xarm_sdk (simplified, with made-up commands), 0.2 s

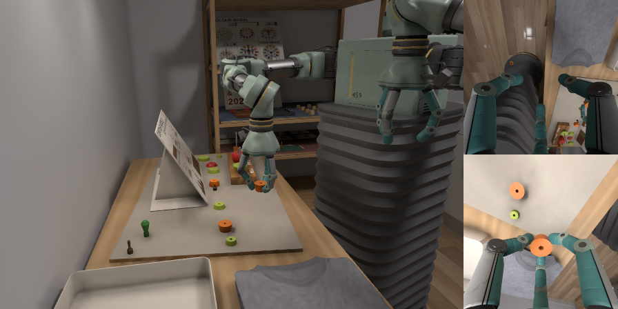R 492 -9 968, 1 0 -100, -87 50 -1, 28, tips 0 -22 147, 20 12 146, -19 11 146. L 347 262 1141, 0 0 -100, 98 17 0, 66, tips 0 41 146, 36 -21 146, -35 -20 146. Base. Camera 947 644 1306, -47 -83 -30, -87 50 -3
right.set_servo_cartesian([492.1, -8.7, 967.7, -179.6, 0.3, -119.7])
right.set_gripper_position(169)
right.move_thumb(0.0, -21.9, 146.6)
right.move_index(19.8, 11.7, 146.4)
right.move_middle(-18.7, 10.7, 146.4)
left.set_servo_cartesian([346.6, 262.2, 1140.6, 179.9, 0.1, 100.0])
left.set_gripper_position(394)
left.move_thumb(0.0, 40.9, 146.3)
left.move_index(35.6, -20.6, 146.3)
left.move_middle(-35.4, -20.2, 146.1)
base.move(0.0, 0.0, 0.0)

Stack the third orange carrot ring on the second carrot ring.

right.set_servo_cartesian([477.3, -71.2, 996.5, -180.1, 0.0, -114.7])
right.set_gripper_position(80)
right.move_thumb(0.0, -16.6, 144.7)
right.move_index(13.3, 8.4, 143.6)
right.move_middle(-12.3, 7.2, 143.6)
left.set_servo_cartesian([346.6, 262.0, 1140.6, 179.9, 0.0, 100.0])
left.move_thumb(0.0, 41.0, 146.3)
left.move_index(35.2, -20.6, 146.4)
left.move_middle(-35.3, -19.7, 146.1)
